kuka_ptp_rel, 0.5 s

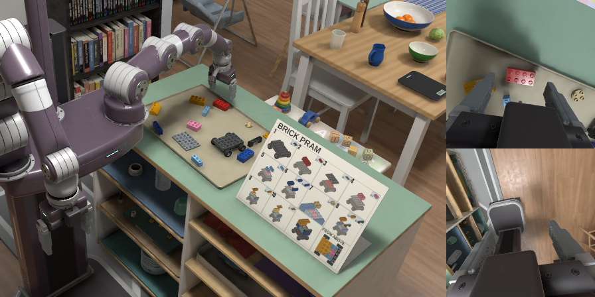R joints 2 5 16 124 -2 35 0, 348 -219 267, 0 0 -100, 0 -100 0, 94. L joints 105 81 1 43 1 44 -6, -93 755 80, -4 20 -98, 98 17 0, 87. Torso joints 776. Base. Camera 1178 -671 1283, -51 60 -61, 70 71 11

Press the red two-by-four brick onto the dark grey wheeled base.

L: PTP_REL {A1 -0.09, A2 4.18, A3 -0.61, A4 -3.28, A5 -0.22, A6 -0.39, A7 0.77}
